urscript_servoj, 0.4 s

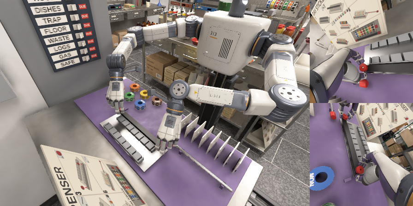R joints 77 42 -83 80 88 -51 -14, 650 -173 59, 0 -1 -100, 66 75 -1, 32, tips 16 23 124, 24 70 125, 6 70 125, -10 40 65, -22 39 57. L joints 78 25 -86 86 42 -87 90, 651 109 61, 0 -1 -100, -89 -45 0, 33, tips 15 -23 125, 24 -71 126, 6 -71 126, -10 -40 66, -21 -39 59. Torso joints 715. Base. Camera 930 323 568, -55 -53 -65, -71 70 4
servoj([1.3390, 0.7367, -1.4454, 1.4036, 1.5409, -0.8886, -0.2356]) # right
rq_move(170) # right
set_thumb([0.016, 0.023, 0.124]) # right
set_index([0.024, 0.070, 0.125]) # right
set_middle([0.006, 0.070, 0.125]) # right
set_ring([-0.010, 0.040, 0.065]) # right
set_little([-0.022, 0.039, 0.057]) # right
servoj([1.3554, 0.4321, -1.4976, 1.5080, 0.7332, -1.5186, 1.5714]) # left
rq_move(167) # left
set_thumb([0.015, -0.023, 0.125]) # left
set_index([0.024, -0.071, 0.126]) # left
set_middle([0.006, -0.071, 0.126]) # left
set_ring([-0.010, -0.040, 0.066]) # left
set_little([-0.021, -0.039, 0.059]) # left
set_torso([0.715])
set_base([0.000, 0.000, 0.0000])

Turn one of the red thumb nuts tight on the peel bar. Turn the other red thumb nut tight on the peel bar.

servoj([1.3089, 0.5997, -1.3239, 1.0855, 1.8872, -1.2048, -1.0710]) # right
set_thumb([0.016, 0.024, 0.124]) # right
set_ring([-0.010, 0.040, 0.066]) # right
set_little([-0.021, 0.039, 0.059]) # right
servoj([1.3400, 0.2128, -1.4416, 1.2139, 0.7555, -1.8834, 2.0203]) # left
rq_move(166) # left
set_index([0.024, -0.072, 0.126]) # left
set_ring([-0.010, -0.041, 0.065]) # left
set_little([-0.022, -0.039, 0.059]) # left
set_torso([0.716])
set_base([0.000, 0.000, -0.0001])
